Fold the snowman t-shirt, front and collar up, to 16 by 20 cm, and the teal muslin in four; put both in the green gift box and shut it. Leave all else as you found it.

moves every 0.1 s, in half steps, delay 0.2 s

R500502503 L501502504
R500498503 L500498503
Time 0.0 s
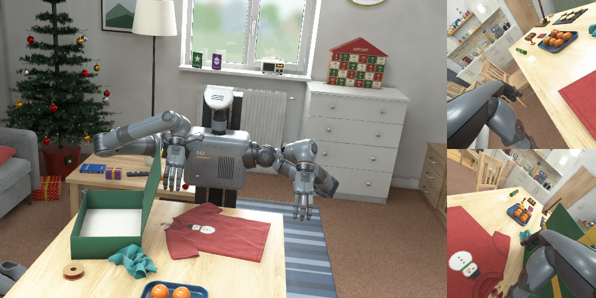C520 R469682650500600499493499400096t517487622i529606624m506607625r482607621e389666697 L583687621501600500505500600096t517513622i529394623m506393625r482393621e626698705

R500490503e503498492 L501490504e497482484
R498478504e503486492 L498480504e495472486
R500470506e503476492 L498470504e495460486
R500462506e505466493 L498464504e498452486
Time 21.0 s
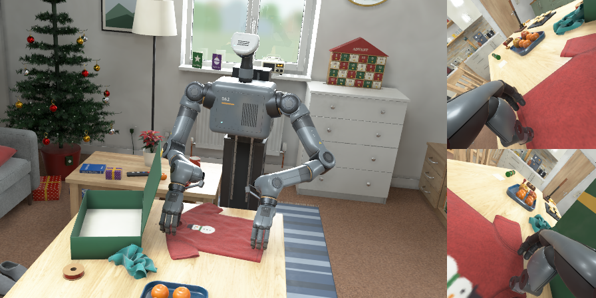C520 R469724633499600500479500402046t517516623i526578625m506578625r485579621e456687749 L549724617500600500521500598045t517484624i526422625m506422624r485422621e619673710

hold
R501502501 L500502503
R500504503 L500504503
R500506503 L500506503
R501508504 L501508504
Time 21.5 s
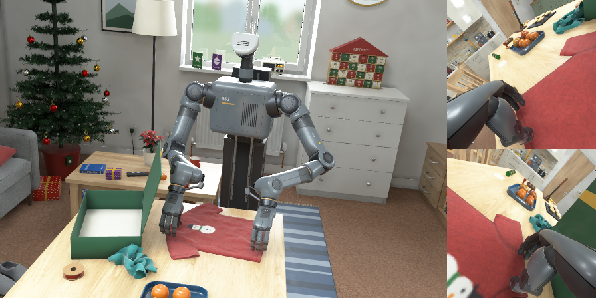C520 R469724633500600500479500402046t517516623i526578625m506578625r485579621e456687749 L549724617500600500521500598045t517484624i526422625m506422624r485422621e619673710

R503508503 L501508504
R501508504 L501508501
R500506503 L501508501
R500508503 L500506503
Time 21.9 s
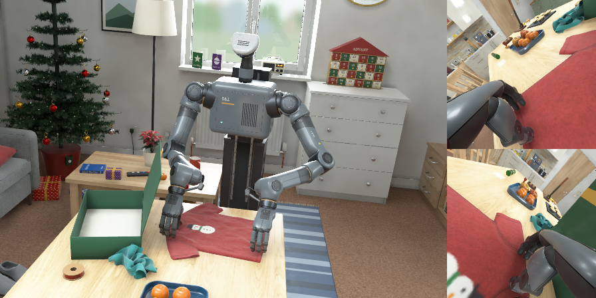C520 R469726633500600500479500402046t517516623i526578625m506578625r485579621e456687750 L549726617500600500521500598045t517484624i526422625m506422624r485422621e619673711

R500508503 L501508504
R501508504 L501508504
R501506504 L501508504
R501506504 L500506503
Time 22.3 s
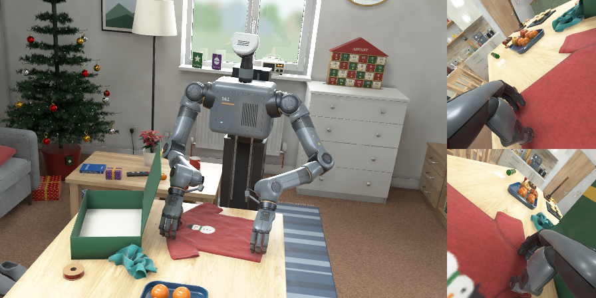C520 R469727633500600500479500402046t517516623i526578625m506578625r485579621e456687750 L549727617500600500521500598045t517484624i526422625m506422624r485422621e619674711

R500506503 L501506501
hold
hold
Rt500499500i500501500
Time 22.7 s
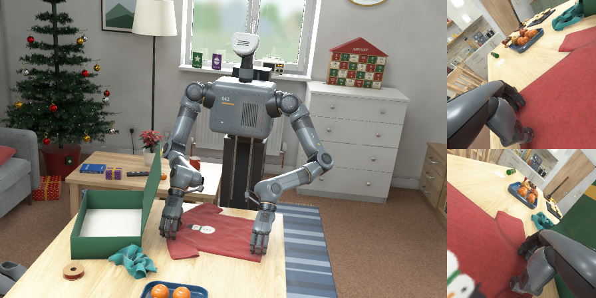C520 R469727633499600499479499402046t517516623i526578625m506578625r485579621e457687750 L549728617500600500521501598045t517484624i526422625m506422624r485422621e618674711

R501506504 L501506504
R501508504 Lt499500500
L500508503
L501508501
Rt500499501 L503508503
R501510501 L503510503m500499501
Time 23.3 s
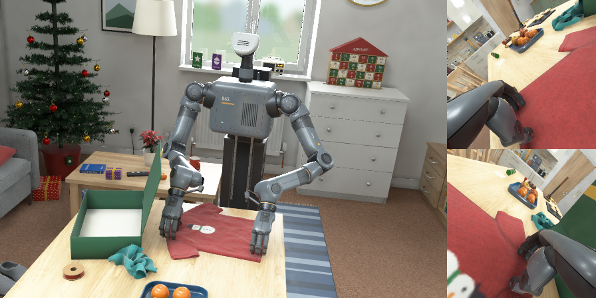C520 R469728634499600499479499402046t517516623i526578625m506578625r485579621e457687750 L549728617500600499521501598046t517484623i526422625m506422624r485422621e618674711

hold
Rt500501500i500498500m500498500r500498500 Lt500498500i500502499m500502500r500502500
Rt501505499i500497500r501494500 Lt500495500i500503500m500501500r501506500
Rt501510498i500495499m500497499 Lt501490499i500506499m500502499
R500508503t501513498i500494499m500497499r500495500 Lt501487498i499507499m500503499r500505500
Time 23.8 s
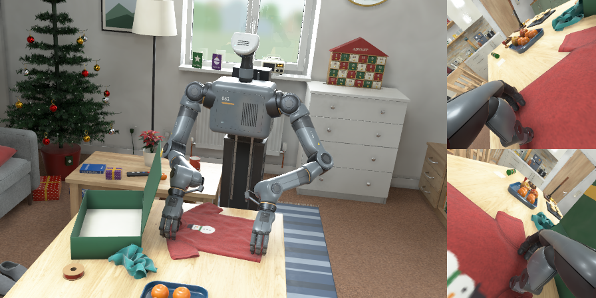C520 R469727633500600499479499402045t516516624i526577625m506577625r485578621e457687750 L549728617500600499521501598045t517484624i526423624m506423624r485423621e618674711

Rt501512498i499493499m500497499r500497500 Lt501487498i499507499m500504500r500503500
R500508503m500497500r500497500 L501510501i500505500m500504500r500503500
Rt500503500m500497500r500497500 Lt500497500r500503500
R500508506t500499501r500497500 Lt500501500m500503500r500504500
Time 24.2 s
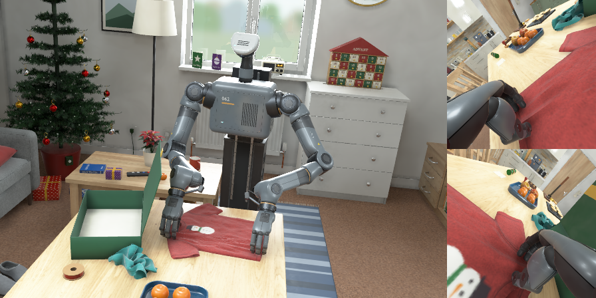C520 R469728633500600499479499402028t517528622i526571624m506574623r485571621e457687750 L549729617500600499521501598027t517472622i526430624m506426624r485429621e618674711

R500510506t499497501r500497500 L503510506t500503501i500501500m500502501r500504500
Rt499496501i500500501m500499501r500497500 Lt500503501
Ri500500501 Lt500503501i500500501
Rt500495501r500501500 Lt500504501i500499500r500499500
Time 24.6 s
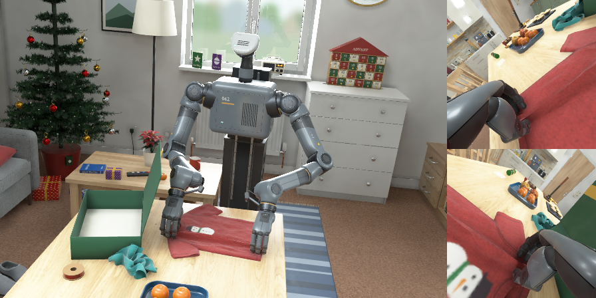C520 R469728633500600499479499402024t518530622i526570624m506571624r486568621e457687750 L549729617499600499521501598024t517471622i526431624m506429624r486433621e618674711

Rt500494501i500502500m500501500r500504500 Lt500505501i500498500m500499500r500496500
Rt500493501i500503500r499506500 Lt499506501i500497500m500498500r499494500
Rm500502500 L503512503t499506501i500497501
Rt499493501 Lt499507501i500497501m500498501r500497500
Rt499497501i500500501m500499500r500499500 Lt500503501i500499501m500501501r500501500
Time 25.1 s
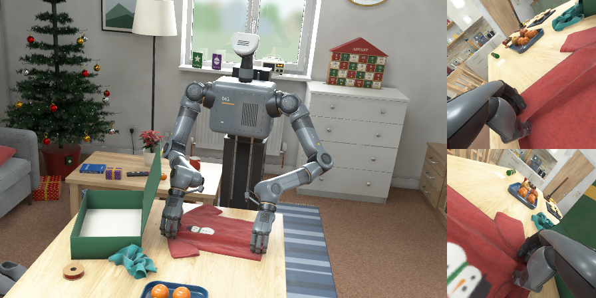C520 R469728633500600499479499402029t517526623i526571624m506572624r485571621e457687750 L549729617499600499521501598029t517475623i526430624m506428624r485429621e618674711

Rt500502500i500499500m500499500r500495500 L503512503r500501500
Rt500507499i500497500m500498500 L503510503
R500510503t500508499i500497499m500498500r500496500 Lt500502500
Rt501508499i500496500 Lt500501500i500502500r500502500
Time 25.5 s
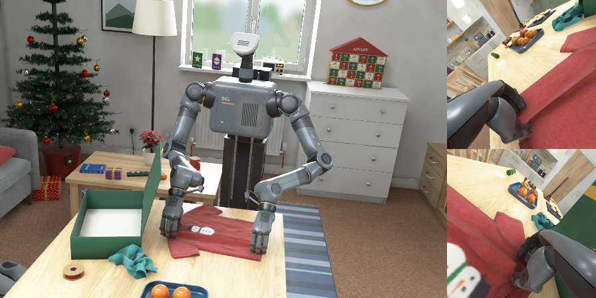C520 R469728633500600499479499402030t517525623i526571624m506571624r485569621e457687750 L549728617499600499521501598031t517477624i526429625m506429625r485429621e618674711

Rt501509498i500494499m500497499r500498500 Lt500496499i500504499m500501499r501507500
Rm500497499r500498500 Lt500491498i500506498m500502499
Rt500502500i500497500r500498500 Li500505499
R498510504m500499500r500498500 Lt501491498i500504499m500502500r500501500
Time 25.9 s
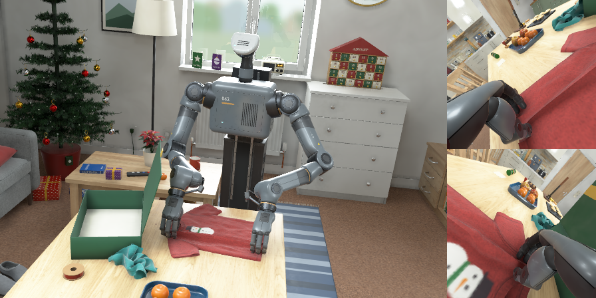C520 R469728633500600499479499402015t518535621i525566624m506568623r486566621e457687750 L549729617500600499521501598026t517474623i525432624m506430624r486434621e618674711

Rm500499501r500498500 Lt501488497i499507499m500504500
Rt500501500i500499500m500498501r500498500 L501510504t502485496i499509498m500505499r500501500
Rt500503499i500497499m500497500r500498500 Lt501485496i499510498m500506499
Rt500503500i500497500r500498500 L501510504t501491497r500503500
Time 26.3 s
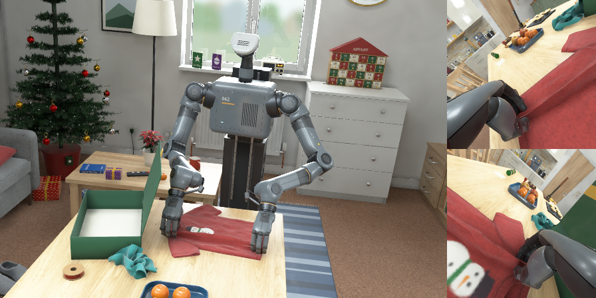C520 R469728633500600499479499402014t518535622i525565624m506566624r486563621e457687750 L549729617500600499521501598005t518459619i525440623m506435623r486436621e618674711

Rt500501500i500499500 Lt500497499i500504499r500504500
R500510506t500501500i500499500 Lt500500501i500503500m500501501r500504500
Rt500504499i500497500m500498500r500498500 L503512503t500501501i500502500
Rt500505499i500496500 Lt500499501i500503500m500501501r500502500
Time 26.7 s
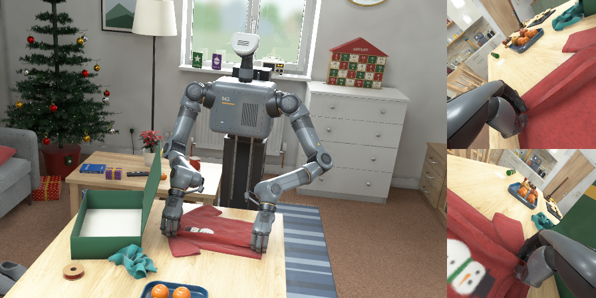C520 R469728633500600499479499402010t518537621i525563623m506564624r486562621e457687750 L549729617499600499521501598004t518459620i525440623m506438623r486440621e618674711

R500512503t501511496i499493498m500496499 Li500504499m500502500r500502500
R500512503t501512496i499492498m500495499r500498500 Lt500496499r500502500
Rm500495499 L503512506t501494498i500506499m500503500r500502500
Rt501513495i499491497m500495499 Lt501492497i499507498
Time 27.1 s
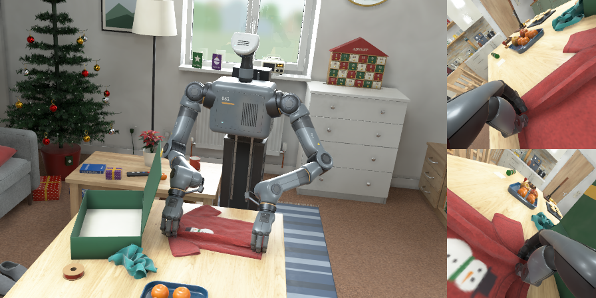C520 R469728633500600499479499402002t518542620i525560623m506561623r486560621e457687750 L549729617499600499521501598003t518460621i525441623m506439623r486442621e618674711

Rt502516493i499489496m500494498r500498500 Lt501488495i499510497m500504499r500501500
Rt502518492i499488496m500493498 Lt502484493i499512496m500506498r500501500
Rt503519491i499487495 Lt502482492i499513495r500501500
R500510506t503520490i499486495m500493497r500499500 Lt503480491i499514494m500506497r500501500
Ri499485495m500492497r500499500 L503512503t503479491i499516494m500506498r500502500
Lt503479490m500507498
R498512504t503520490r500499500 Lt503479490
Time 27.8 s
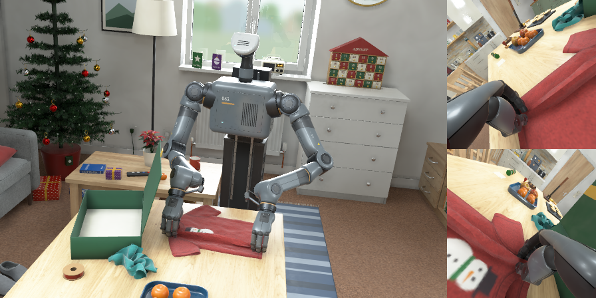C520 R469728633500600499479498402000t518543621i525559624m506560624r487557621e457687750 L549729617499600499521501598000t517458621i525442624m506442624r487445621e618674711

Rt503521490m500492497r500499500 Lt503478489i499517493m500507497r500501500
Ri499485494 Lm500507497r500501500
Rr500499500 L504512504t503477489
Lr500501500
Rt503522490
Li499518493m500508497
Ri499484494m500491497 L503512503
Rr500499500
Rt503522489 Lr500501500
Lt503476489
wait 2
Li498519492m500509496
hold
Lr500501500
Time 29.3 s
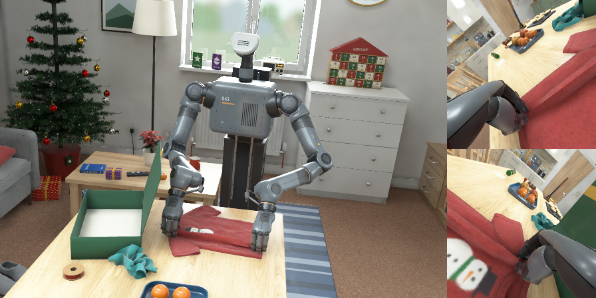C520 R469728633500600498479498402000t518543621i525559624m506560624r487555621e457687750 L549728617499600499521501598000t517458622i524442625m506443624r487449621e618674711

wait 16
R504500502 L507500502
R507490499 L511488498
R509476495t503523489 L513476494
R512466495i499483493m500491496 L514466495t504476488
R513462494r500499500 L514462495499500499500
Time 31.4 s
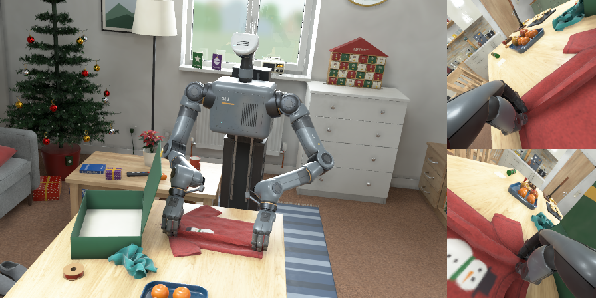C520 R470726633500600500479500402000t518543621i525559624m506560625r487555621e457687749 L550727616500600500521500598000t517458622i524442625m506443624r487449621e619673711

R515460492499500501500 L516460491497500500500
R515458489 L518458490497500500500
R516456488497500500500m500490496 L518456490
R516454488497500500500 L516452488497500500500
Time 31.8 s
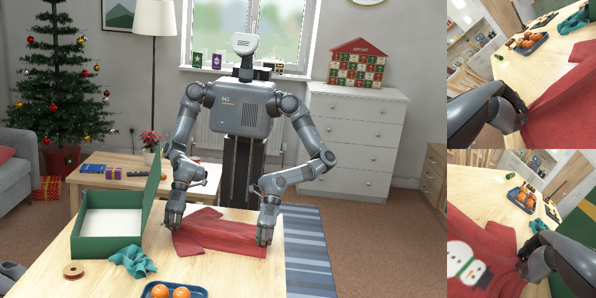C520 R473717631499600499479499402000t518543621i525559624m506560625r487554621e458685745 L554718614500600499521502598000t517457622i524442625m506443624r487449621e622670710

R515454489496500501500 L518454487496500501500
R515452487496500501500 L518452487496500501500
R516452485496500501500 L518452487496500501500
R516452485496500501500 L516454485494500500500
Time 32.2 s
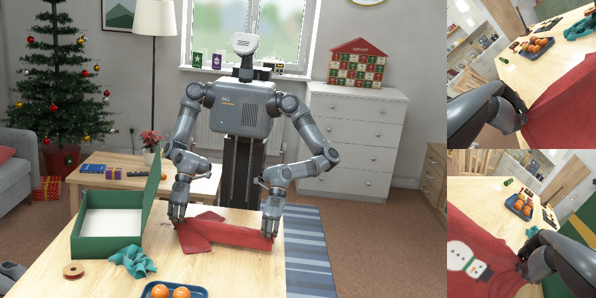C520 R476707627499600496479496402000t518543621i525559624m506560625r487554621e459683740 L557707611499600496521504598000t517457622i524442625m506443624r487449621e625666708

R515456487494500503500 L516458485494500500500
R514458485494498503500e492468458 L516456485494500503500
R514460485493498501500e490466458 L515460487494500503500e489480472
R511462488494500500500e492466461 L512464487496498501500
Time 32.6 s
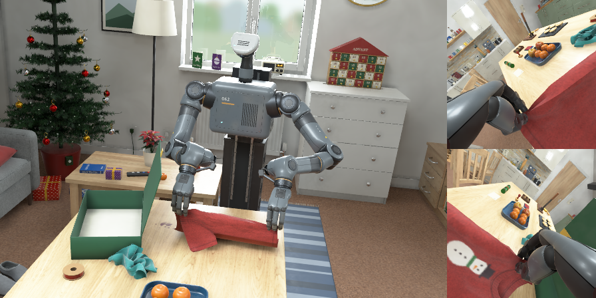C520 R480697623498600493479492403000t518543621i525559624m506560625r487554621e459679735 L560697607499600492521508597000t517457622i524442625m506443624r487449621e627663707

R510466491496500501500e498470464 L511466488494498500500
R509470489496500501500e503474468 L510472491493500501500
R509476492496500501500 L509476492
R506488497 L506486497
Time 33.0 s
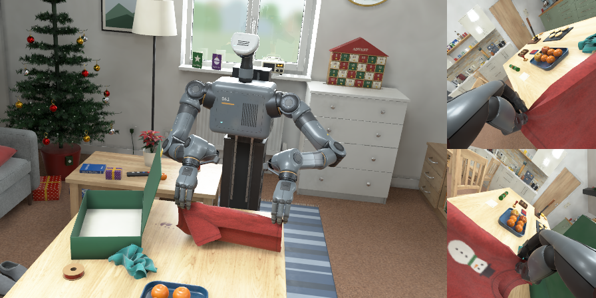C520 R482688620497599489479488403000t518543621i525559624m506560625r487554621e458676731 L563689603498599488520512597000t517457622i524442625m506443624r487449621e628660705

hold
R500500503
hold
hold
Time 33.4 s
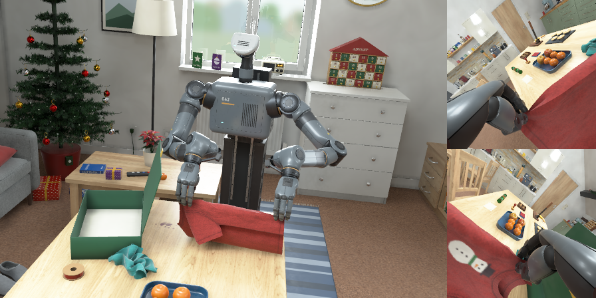C520 R483686618497599487479487403000t518543621i525559624m506560625r487554621e458675730 L563686602498599487520513597000t517457622i524442625m506443624r487449621e628659705

L503502503
hold
hold
hold
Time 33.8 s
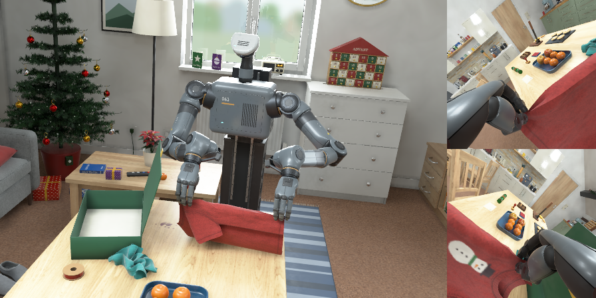C520 R483686618497599487479487403000t518543621i525559624m506560625r487554621e458675730 L563686602498599487520513597000t517457622i524442625m506443624r487449621e628659705

hold
hold
hold
R500490497497500500500 L501490499499500501500
R500478492496500501500 L503478492496500501500
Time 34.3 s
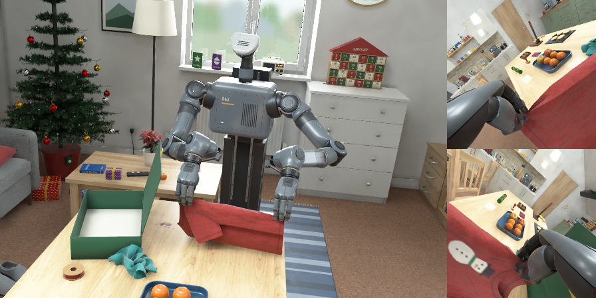C520 R483686618497599487479487403000t518543621i525559624m506560625r487554621e458675730 L563686602498599487520513597000t517457622i524442625m506443624r487449621e628659705

R502470487496500501500 L504470486494500500500
R504468486496500501500 L504468486496500501500
R504462483493500501500 L504462483494500503500
R502460482493500501500 L504460480493500501500
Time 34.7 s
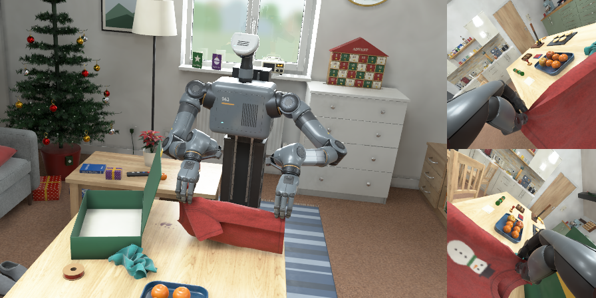C520 R483681615496599485479484403000t518543621i525559624m506560625r487554621e459672727 L563681599497599484520516597000t517457622i525442625m506443624r487449621e628657703

R501456480493500501500 L502456482493500501500
R501456480493500501500 L502454482493500501500
R503454479491500502500 L504452478491500502500
R503452479491500502500 L504454478491500502500
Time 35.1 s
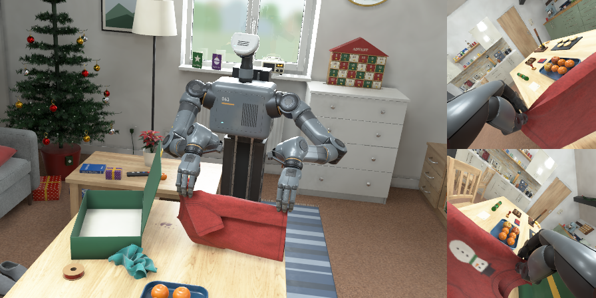C520 R483671610496598480479479404000t518543621i525559624m506560625r487554621e460668722 L564672594496598479520521596000t517457622i525442625m506443624r487449621e626654700

R503452479494498503500 L503454479494500503500
R503456479494498503500 L503454479494500503500
R503456479493500501500 L503456479493500501500
R502458482493500501500 L504458480493498501500
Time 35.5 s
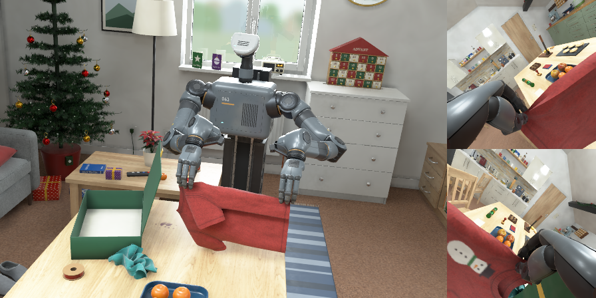C520 R483661604494597475480474405000t518543621i525560624m506560625r487554621e461662717 L564661588495597475520526594000t517457622i525442625m506443624r487449621e624651696

R502460485493500501500 L504462483493500501500
R502466485493500501500 L504466486493500501500
R502470487 L503470489494500503500
R500474492496500501500 L503476492496500501500
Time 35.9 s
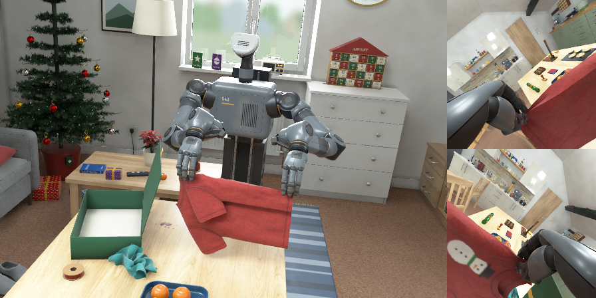C520 R484651599493595470480469407000t518543621i525560624m506560625r487554621e462656714 L564652583494595470520531593000t517457622i525442625m506443624r487449621e622647693

R500486497 L502486496
L501496501
hold
hold
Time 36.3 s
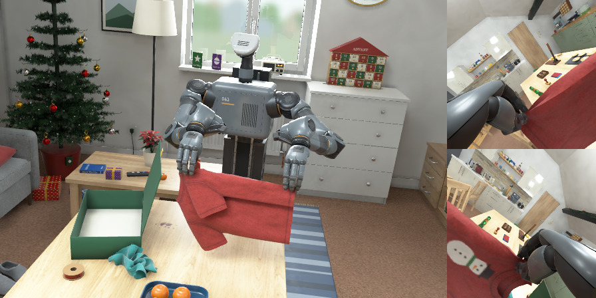C520 R484647597493594468480467408000t518543621i525560624m506560625r487554621e463654712 L564648580494594468520533592000t517457621i525442625m506443624r487449621e621646692

hold
hold
hold
hold
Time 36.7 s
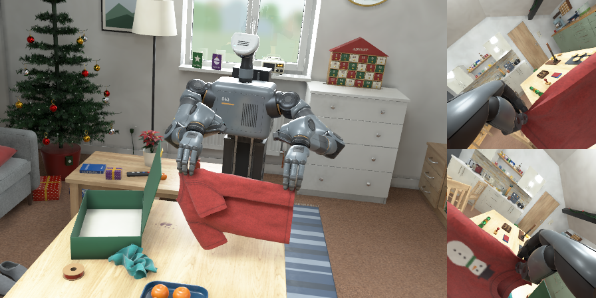C520 R484647597493594468480467408000t518543621i525560624m506560625r487554621e463654712 L565647580494594467520533592000t517457621i525442625m506443624r487449621e621646692

hold
hold
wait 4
R501510513 L501510513
R500520521 L502520520e490502495
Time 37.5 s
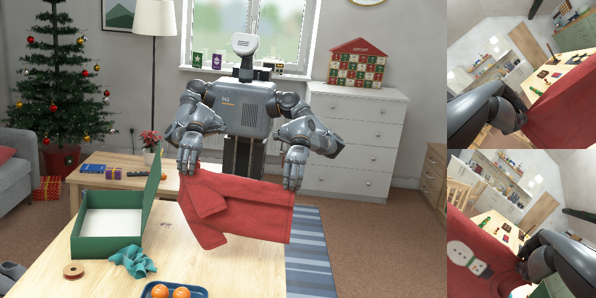C520 R484647597493594468480467408000t518543621i525560624m506560625r487554621e463654712 L565648580494594467520533592000t517457621i525442625m506443624r487449621e621646692

R500524524 L503524524
R501524526 L501524526
R501528528 L501528528
R500530530 L501530528
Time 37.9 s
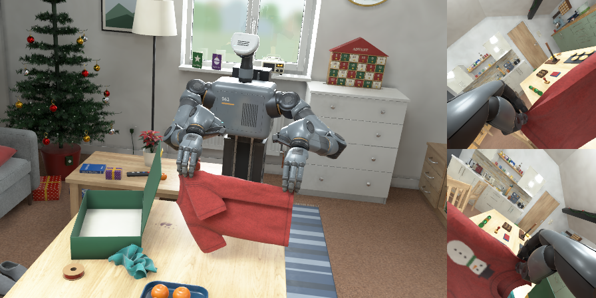C520 R484651600493594468480467408000t518543621i525560624m506560625r487554621e461659716 L565652584494594467520533592000t517457621i525442625m506443624r487449621e624648695

R500530530e492510509 L500530530
R501532531 L501532531
R501532534 L502532536
R501534534 L502534536
